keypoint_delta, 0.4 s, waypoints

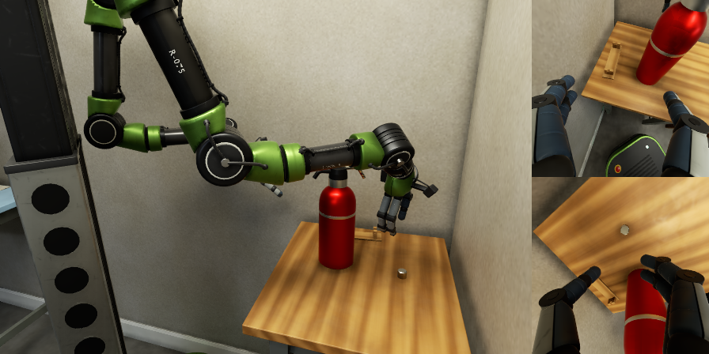R 305 405 786, 3 99 13, -69 11 -72, 55, tips 0 -36 145, 12 36 146, -12 36 147. L 28 368 987, 77 63 -11, -13 0 -99, 124, tips 0 71 145, 12 -70 147, -12 -70 147. Base. Camera 1333, -1 33 94, 100 4 0

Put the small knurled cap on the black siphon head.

R525585496498511466490495474t500501500i500500500m500500500 L497496503501505501495502511t500500500i500500500m500500500 B500501500
